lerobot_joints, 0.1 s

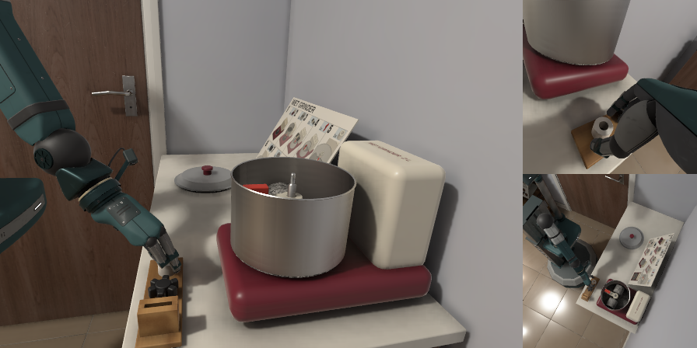R joints 22 7 143 -13 37, 472 -135 819, 31 26 -91, 63 -77 -1, 29, tips 15 16 124, 15 77 125, 6 44 74. Torso joints 477. Base. Camera 556 -629 1149, 15 93 -33, 99 -14 4
{"j1.pos": 22.4, "j2.pos": 6.9, "j3.pos": 143.3, "j4.pos": -13.0, "j5.pos": 36.6, "grip.pos": 30, "thumb_x.pos": 14.9, "thumb_y.pos": 16.4, "thumb_z.pos": 124.2, "index_x.pos": 14.8, "index_y.pos": 76.7, "index_z.pos": 125.2, "middle_x.pos": 6.3, "middle_y.pos": 43.5, "middle_z.pos": 74.1, "t1.pos": 476.8, "forward.pos": 0.0, "left.pos": 0.0, "turn_left.pos": 0.0}

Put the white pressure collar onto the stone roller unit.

{"j1.pos": 22.4, "j2.pos": 8.6, "j3.pos": 143.8, "j4.pos": -15.4, "j5.pos": 36.6, "grip.pos": 30, "thumb_x.pos": 14.2, "thumb_y.pos": 16.3, "thumb_z.pos": 124.3, "index_x.pos": 14.8, "index_y.pos": 76.1, "index_z.pos": 125.1, "middle_x.pos": 6.3, "middle_y.pos": 43.6, "middle_z.pos": 74.3, "t1.pos": 476.9, "forward.pos": 0.1, "left.pos": 0.0, "turn_left.pos": 0.0}
